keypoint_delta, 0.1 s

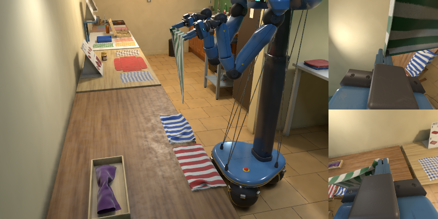R 58 264 1809, -93 33 -19, -20 0 98, 2. L 113 287 1580, -90 40 -18, 39 92 8, 6. Base. Camera 1540, -1 42 91, 100 2 0

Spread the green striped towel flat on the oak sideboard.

R499524499505513506507513498 L499523500506510501508522501 B500500500
